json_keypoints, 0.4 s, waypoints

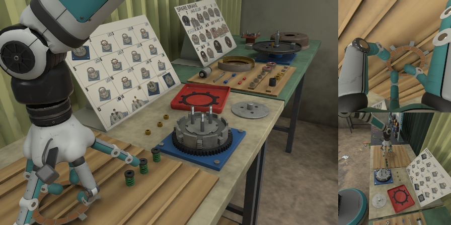R 668 312 68, 0 0 -100, 98 -19 0, 38, tips 0 -27 133, 112 -36 130, 16 22 133, -16 22 132, -113 -36 129. Camera 331 532 398, 46 -76 -45, -87 -49 -6
{"arm": {"points": [668.2, 311.2, 187.9, 639.2, 317.2, 68.0, 696.4, 305.9, 67.8], "thumb": [0.0, -27.2, 132.7], "index": [111.7, -35.9, 130.4], "middle": [16.3, 21.9, 132.7], "ring": [-16.2, 21.5, 132.4], "little": [-112.7, -36.3, 129.2]}}

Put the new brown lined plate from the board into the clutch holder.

{"arm": {"points": [667.5, 313.6, 135.9, 638.2, 319.6, 16.0, 695.9, 308.2, 15.8], "thumb": [0.0, -27.8, 132.1], "index": [113.6, -36.4, 129.2], "middle": [16.5, 22.1, 132.8], "ring": [-15.7, 21.5, 132.2], "little": [-112.0, -36.7, 129.7]}}
